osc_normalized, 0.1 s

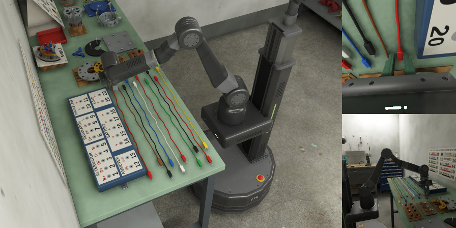R 593 -285 17, -1 -37 -93, 100 -4 0, 18. Base. Camera 826 958 1146, -27 -62 -74, -91 42 -1

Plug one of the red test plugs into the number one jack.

[0.002, 0.015, -0.001, -0.142, 0.006, -0.001, 0.67, 0.000, 0.000, 0.000]
